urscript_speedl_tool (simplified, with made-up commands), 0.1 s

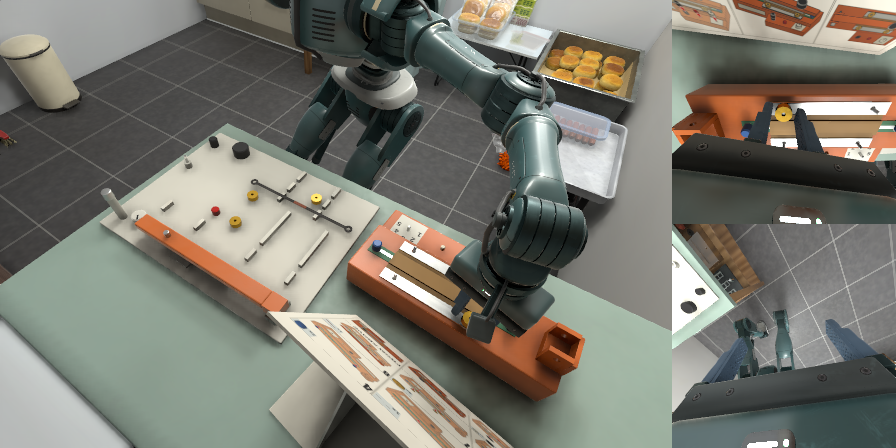R -372 293 911, 0 100 0, -64 0 77, 110. L 206 478 207, 1 100 0, -65 0 76, 31. Base. Camera 561, 2 79 62, 100 -2 0

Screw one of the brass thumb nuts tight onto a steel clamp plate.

right: speedl(in_tool([0.000, 0.000, 0.000, 0.00, 0.00, 0.00]), a=5)
right: rq_move(0)
left: speedl(in_tool([-0.004, -0.006, -0.001, 0.00, 0.00, 0.00]), a=5)
left: rq_move(254)
set_base([0.000, 0.000, 0.00])
